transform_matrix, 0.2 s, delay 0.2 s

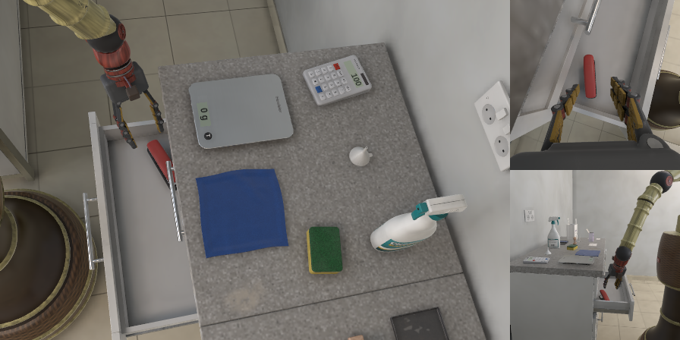R 516 129 145, 18 -45 -88, -94 -33 -2, 67. Camera 535 -436 1315, 19 33 -92, 97 -20 12
matrix: 0.283 -0.943 0.176 0.516 -0.830 -0.332 -0.447 0.129 0.480 -0.020 -0.877 0.145; gripper: 0.067

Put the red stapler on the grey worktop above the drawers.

matrix: 0.246 -0.935 0.255 0.532 -0.776 -0.348 -0.527 0.148 0.581 -0.068 -0.811 0.122
